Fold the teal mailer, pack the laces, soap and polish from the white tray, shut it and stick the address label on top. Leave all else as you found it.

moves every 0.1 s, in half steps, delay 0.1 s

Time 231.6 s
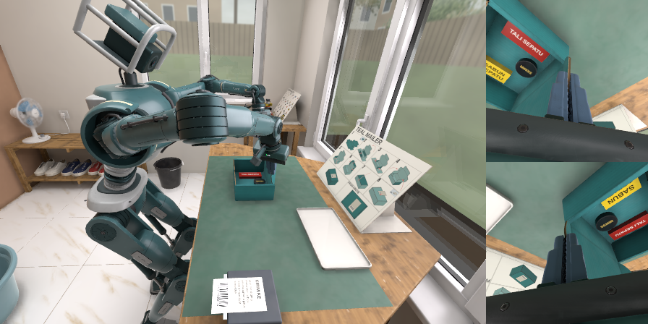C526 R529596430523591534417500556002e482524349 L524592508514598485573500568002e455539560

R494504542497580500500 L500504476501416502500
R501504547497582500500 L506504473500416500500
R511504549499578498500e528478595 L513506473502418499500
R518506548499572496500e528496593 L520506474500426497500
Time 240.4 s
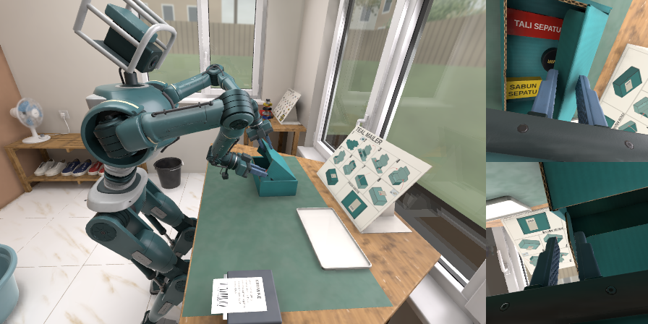C526 R526608444591540510489499599027e495531388 L532600485550586505586450509023e467525541

R507486417495506507500 L484536500505498469500
R511490434495506507500 L487534501503500470500e510522496
R508496467 L490532501503500473500
L490532501501500489521
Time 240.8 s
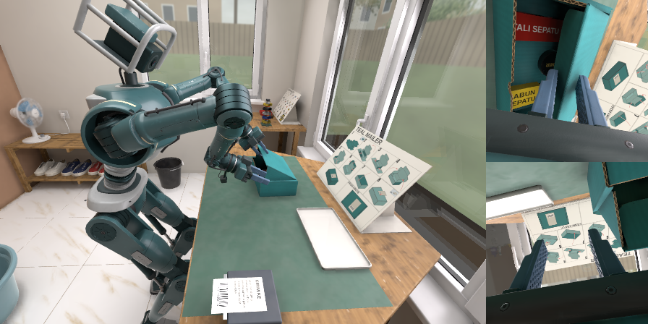C526 R527605430590544507493500600050e493527377 L529606485566575507574433508024e469528542

R501502502500502500500 L486532499499500517500
L482526500498500537532
R500500500 L483514499497500542500
L483508499496500541527
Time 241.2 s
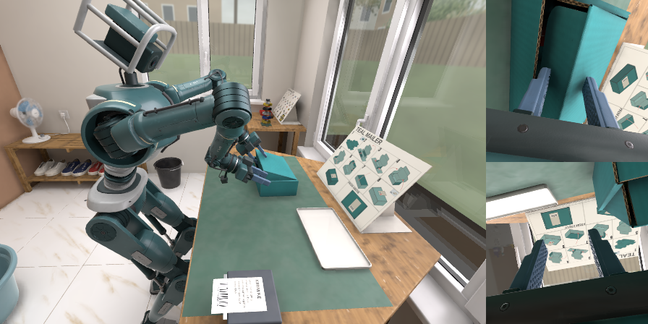C526 R527605429590544505494500600050e493527376 L525612485558581506581442508049e469529541

L482508497496500538500
L480510499497500530519e502494493
L482518497498500523500
L486526499498500515500
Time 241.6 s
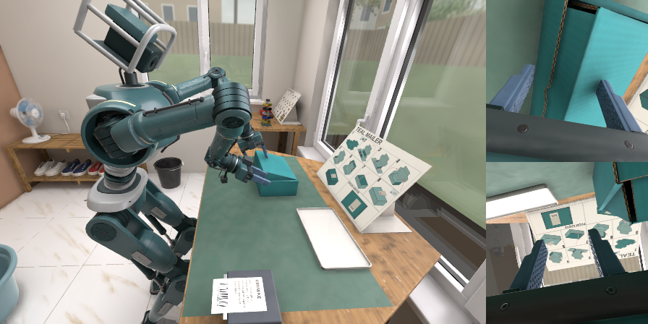C526 R527605429590544505494500600050e493527376 L521614484537593504592463509082e469528540

L489530499499500511500
L493532501
L496536501
L497534500
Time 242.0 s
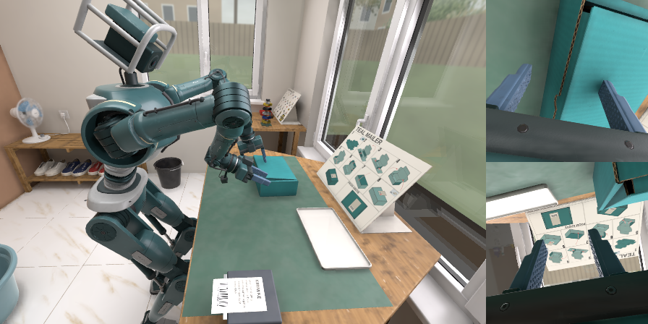C526 R527605429590544505494500600050e493527376 L520618484532595503594468510082e471531540

L497534500500500506497
hold
hold
hold
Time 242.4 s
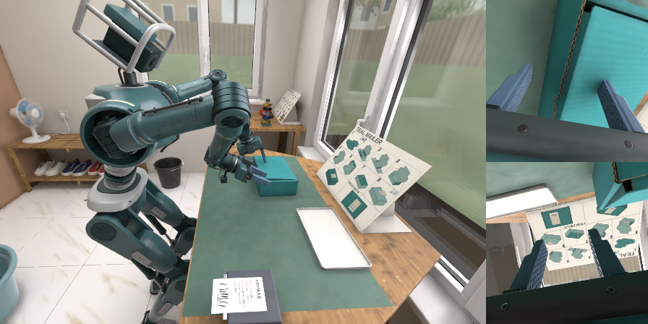C526 R527605429590544505494500600050e493527377 L520619484536593504593464510081e471531540

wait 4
R507504502
hold
R506504500
hold
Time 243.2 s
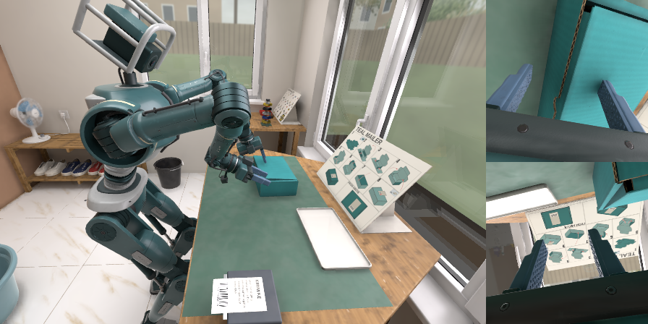C526 R527605429590544505494500600050e493527377 L520619484536593504593464510081e471531540

hold
R509496498514526517500
R512492495529550533500
R513490497537562542500
R511490498535562543500e496498480
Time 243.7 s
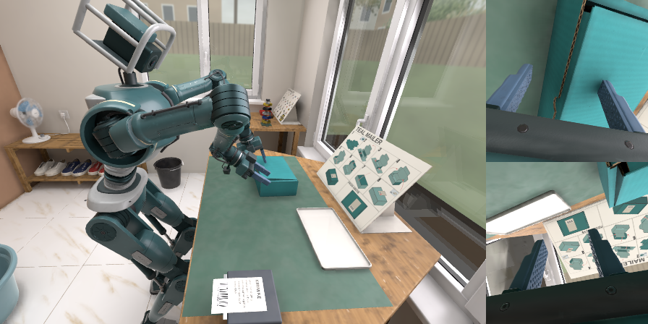C526 R528604429582557493517488598050e493527374 L520619484536593504593464510081e471531540

R514496507535562543500e500506494
R516504515534560542500e505516503 L494530500
R521514527536562541500 L496516501
R523520533536560541500 L498500501501500513475
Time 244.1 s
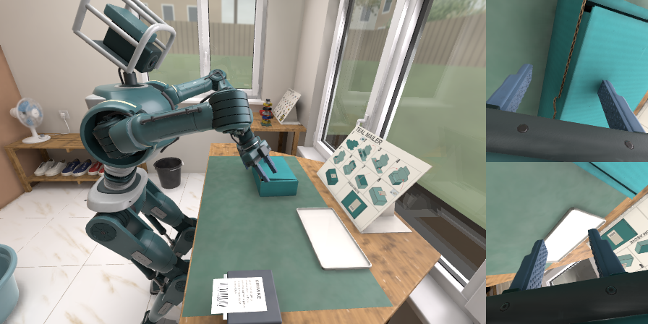C526 R532603432549585480568477570050e494531373 L520619484535594504593465510080e471531540

R523522538534560542500 L498488501499500514500
R521518540536560541500 L497480500499502514466
R523520544536560541500 L498480501498502513500
R525526544534558539500 L503482503499502511500
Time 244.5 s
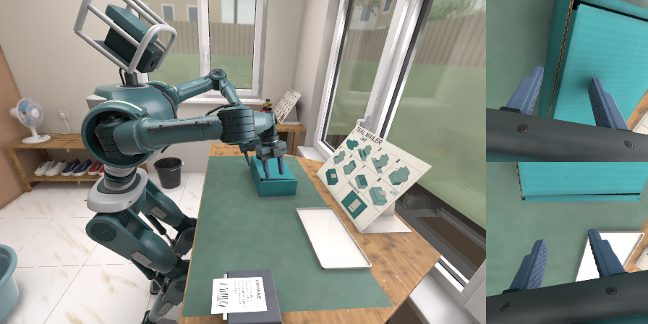C526 R537607440513599491596490528050e497541379 L520615484527596503596472510047e470530540

R520538535522538526500 L508494503
R514548525511518509500 L515500502500500503500
R508544512 L517504501
R504534505 L520502501
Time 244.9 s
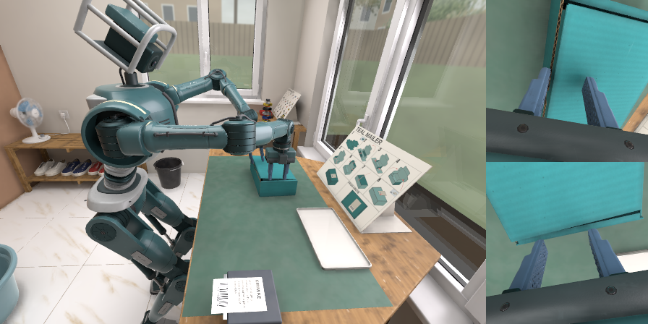C526 R540616446500600500600500509050e498549385 L523614485524597502597476509040e470531540

R502524499500500500500 L520502501
R499522498 L520502501e505498490
R500522497
hold
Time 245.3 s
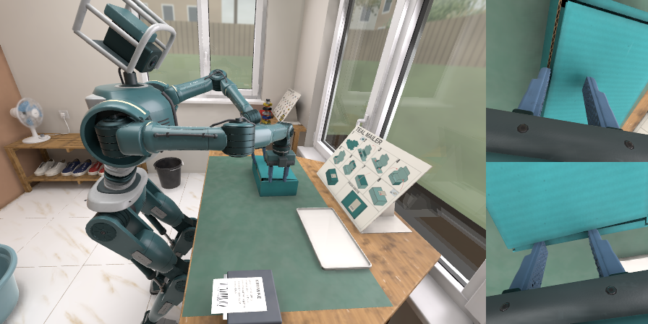C526 R540617446501600501600499509050e498550385 L525614485524597503597476509041e471531538

L507502499
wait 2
L507498499
L507494499
L510486499
L510482499
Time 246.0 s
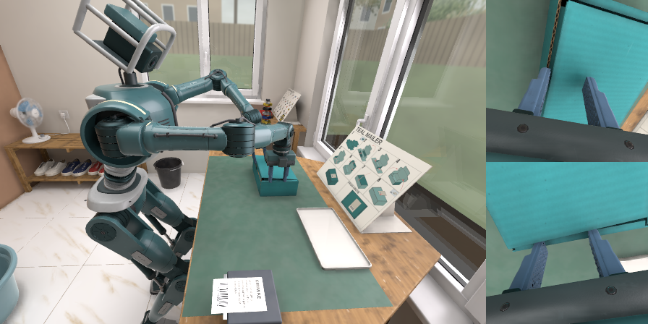C526 R540617446501600501600499509050e498550385 L525614485524597503597476509041e471530538

L510478499
L510478499
L510478499
L510480499
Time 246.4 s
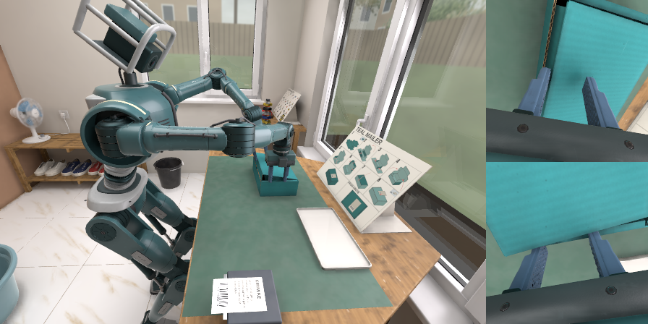C526 R540617446501600501600499508050e498550385 L526609485524597503597476509041e470528539

L510484499
L510486499
hold
hold
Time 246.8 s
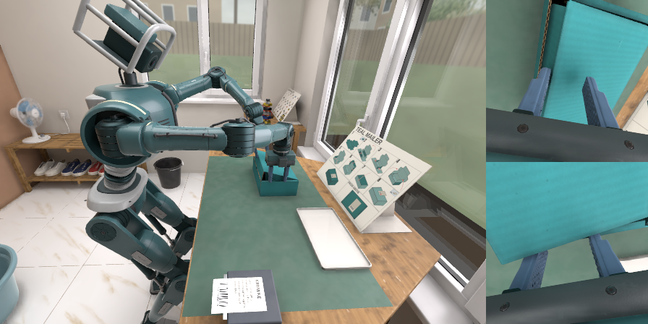C526 R540617446501600501600499508050e498550385 L527606485524597503597476509041e470527539

hold
L500504503499502493500
L495508504501504486504
L494518505502502477500
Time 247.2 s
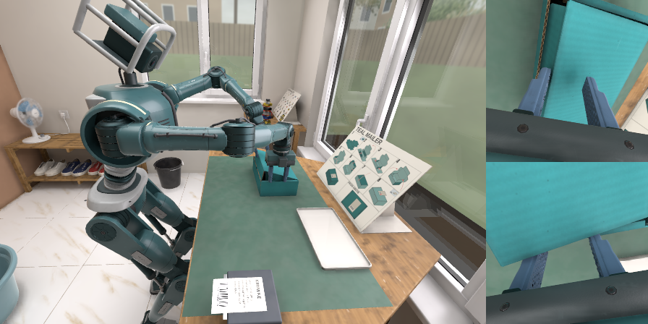C526 R540617446501600501600499508050e498550385 L527606485527596502596473508042e469527540

L498522501502500475500
L506520500501500483503
L513516499
L514512501502500487495
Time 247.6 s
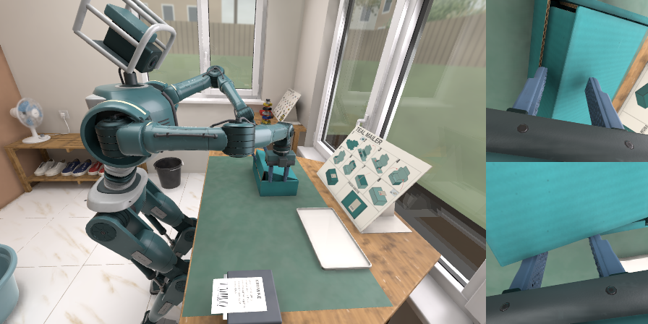C526 R540617446501600501600499508050e498550385 L526610486540592503591460507048e469528541

L510508502502500472488
L511504504503500460500
L515502502502500456492
R497522497 L517502501503500455500
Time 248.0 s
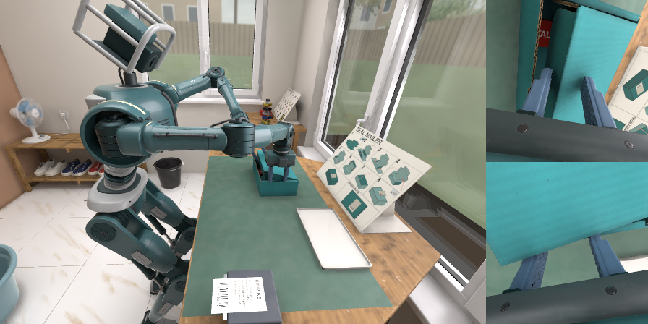C526 R540617446501600501600499508050e498550385 L528611486558581505581442506032e469529542

L514500501503500455492
L513500499502500469493
hold
hold
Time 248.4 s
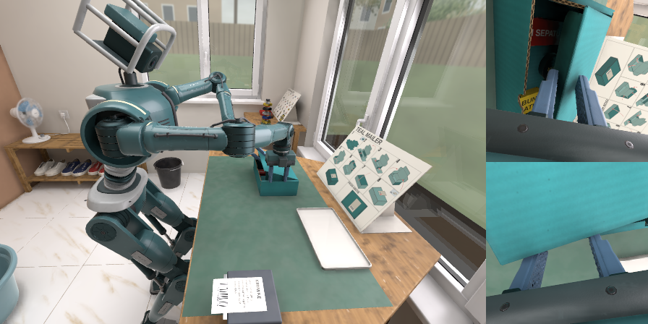C526 R540617446501600501600499508050e498550385 L529611486576564506564423505023e470534543

hold
hold
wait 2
L507498499500500503500
R497518497 L507496499500500506500
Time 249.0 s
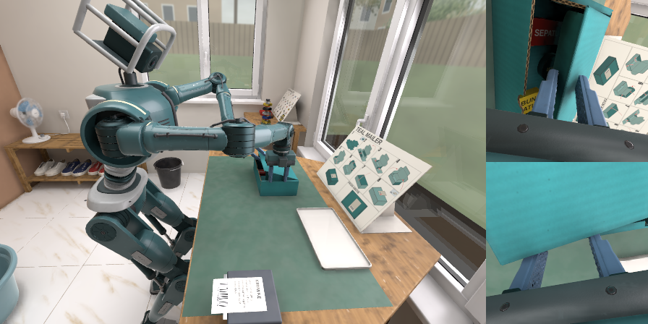C526 R540617446501600501600499508050e498550385 L529611486577564506564423505023e470535543

R500502497 L508492501500500506500
R499482490498494501506 L508490501499500508500
R485462455497480497500 L508486501499500511500
R466452421499464493500 L506484500499500514500
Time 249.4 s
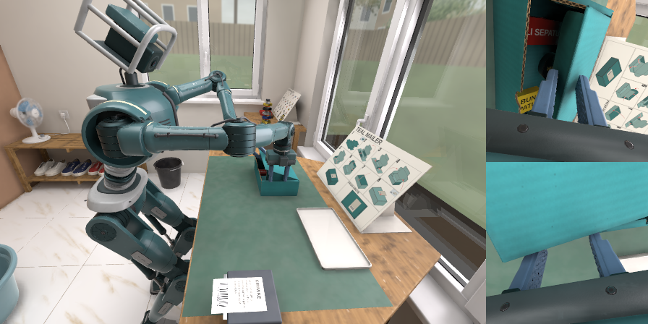C526 R540615445500600501599500511055e498549384 L531609486573569506568427505023e469532543

R458466425498438491500 L506482500500500518500
R462480451495418494500 L507482499499500520500
R467488468492408494500 L510480499499500520500
R468490470492406494500e484484458 L511478501498498523500
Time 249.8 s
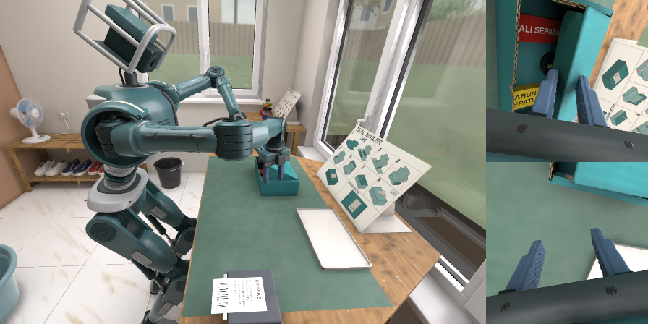C526 R531608431508600499578495562056e494543365 L532605486562579505578438505023e467526542

R467492471492406494500e482484455 L513476499500498524500
R468492472492406494504e482488458 L514478501498500523500
R469492477490406495500 L514478501498500523500
R474494480489406494500 L514480501498500523500
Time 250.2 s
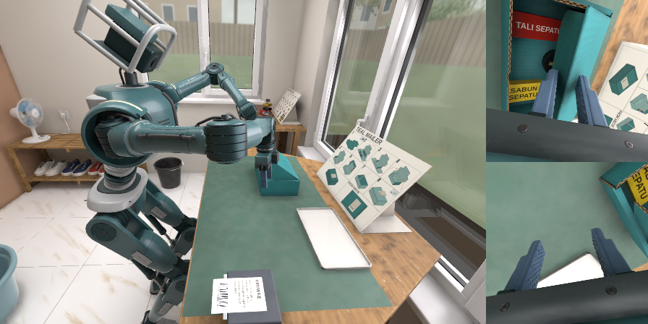C526 R525606425513599500521497598060e490540356 L535600486547588505588452506023e468523540

R480496486488406495500 L516480500498500525500
R485496492485412495500 L516482500500500524500
R486496496482412495500 L517484501500500521500
R485496495482408495500e493488492 L516486500497500518500e513502478
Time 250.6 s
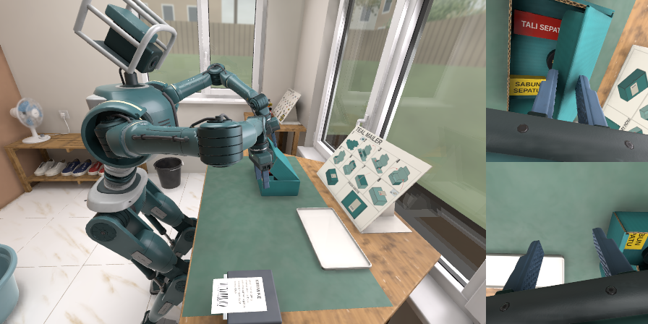C526 R521605423519598499456509589060e489540352 L538595487531595504595469506023e470524536

R483498493483408496500e491486487 L514488501498500515500
R485496495483406493500 L513490499499500514500
R489498502483408493500 L511492501501500513500
R489498509480408496500 L508492501499500511500
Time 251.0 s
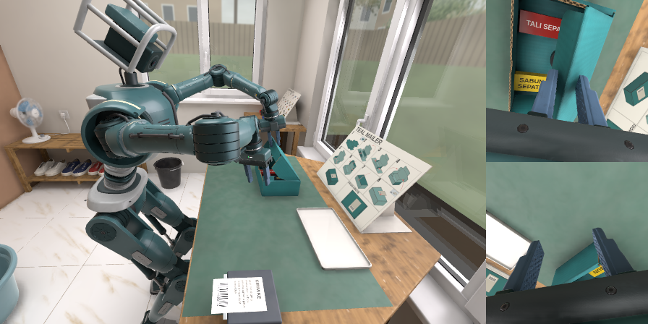C526 R518604422523597501415520548060e487538350 L541594487521598503597478507023e472525533

R494500521478410496500 L508494501499500508500
R497502530476414494500e512488526 L506496500500500506500
R499504535476412494500e515486535 L503496500
R500502537476410494500e513486536 L503498500500498503500
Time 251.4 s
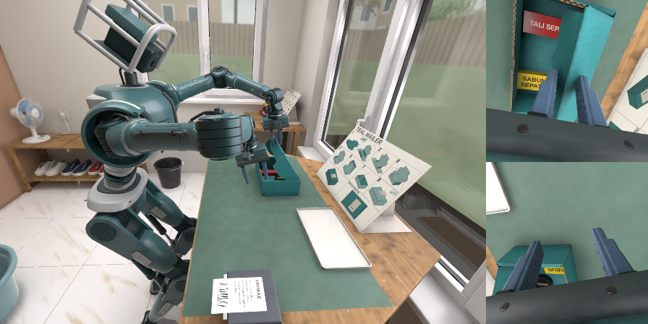C526 R517605428527596501407527474060e489536355 L542592487515599502599484507023e474526530

R500502540476410494500
R504504544476410494500 L500500500500500500500
R514506559478410496500
R525508574478412496500 L500500500
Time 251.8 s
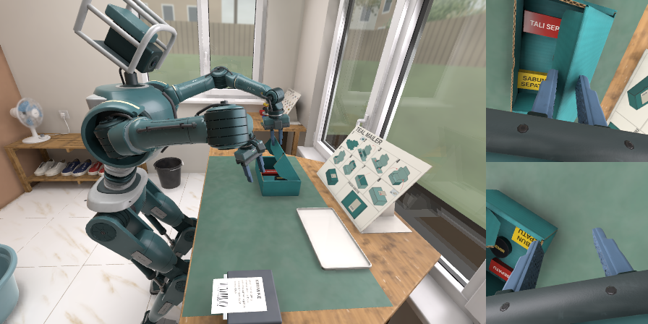C526 R518606438531595503444520419060e492534364 L542592487515599502599485507023e474527529

R532510589480414496500
R536514593483420496500
R540520585490438498500
R538522571499462498500
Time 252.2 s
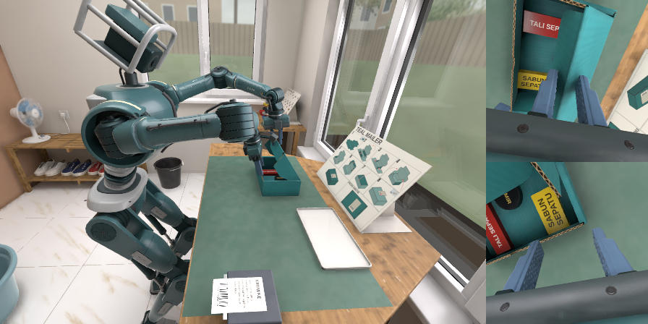C526 R524608454531595508492510401060e495536376 L542592487515599502599485507023e474526529

R524514540502482499500
hold
R501500502
hold
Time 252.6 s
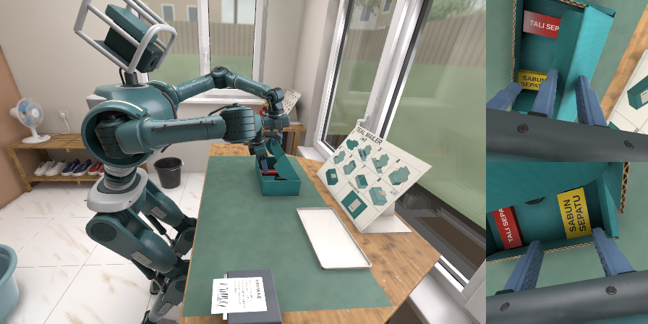C526 R528610461530595511504510401060e497540384 L542592487515599502599485507023e474527529

R503504500499500498496
R513526497489498496500
R523550493478496496500
R524564495483498496500
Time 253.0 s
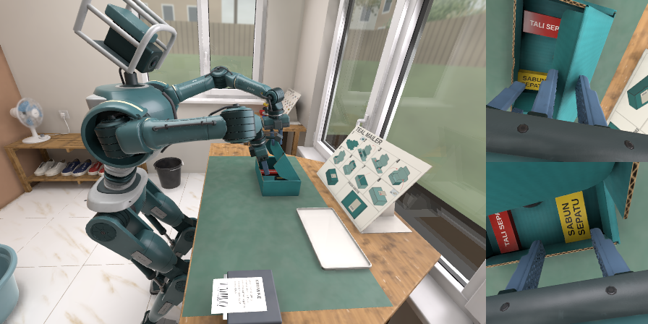C526 R531616461532595504506502400056e497542389 L542592487515599502599485507023e474527529

R520562499493500495500e501526523
R514558498500500494500
R513550499
R511540498
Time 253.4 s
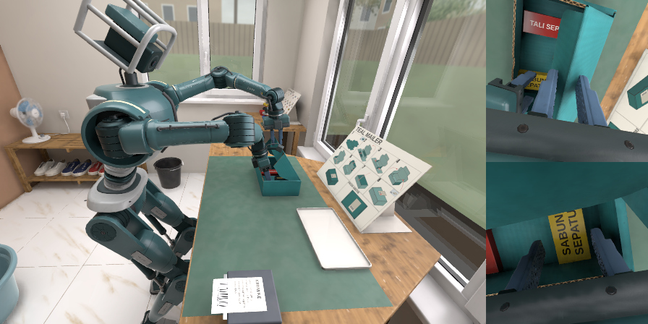C526 R534628461535594502506500400056e498548392 L542592487515599502599485507023e474526529

R510528499
R506516500
R504508499
R502504499
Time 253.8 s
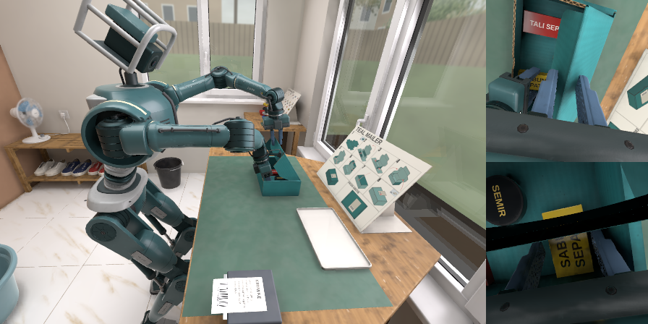C526 R536632460535594502506500400056e498551393 L542592487515599502599485507023e474526529

hold
R500500500500500500486
hold
hold
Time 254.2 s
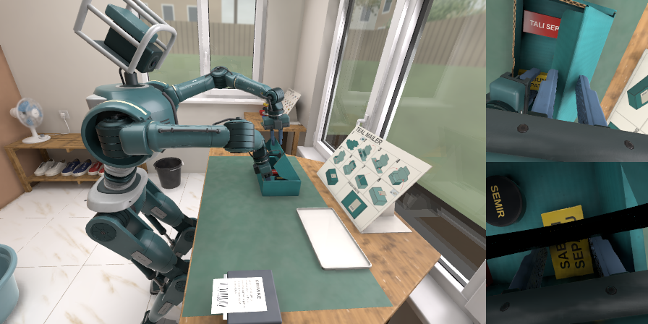C526 R536632460535594502506500400046e498551393 L542592487515599502599485507023e474526529

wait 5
R497500500
R496498501
hold
R497500500
